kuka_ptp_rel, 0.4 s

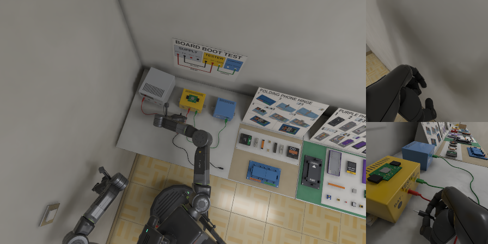R joints 111 51 -122 77 -107 105 4, 510 -531 27, 24 -44 -87, -87 -49 0, 0, tips 17 35 106, 19 55 107, 7 45 63, -10 44 56, -22 42 51. L joints 132 12 -112 101 -92 105 -1, 525 97 178, 50 1 -87, 1 -100 -1, 14, tips 17 -26 107, 17 -67 108, 7 -43 74, -10 -40 66, -22 -39 60. Torso joints 186. Base. Camera 208 -244 1416, 18 -19 -97, -71 -71 0

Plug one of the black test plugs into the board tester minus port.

R: PTP_REL {A1 -0.05, A2 -0.17, A3 0.90, A4 -4.07, A5 2.17, A6 -0.47, A7 -5.57}
R: GRIP(0.0)
L: GRIP(14.2)
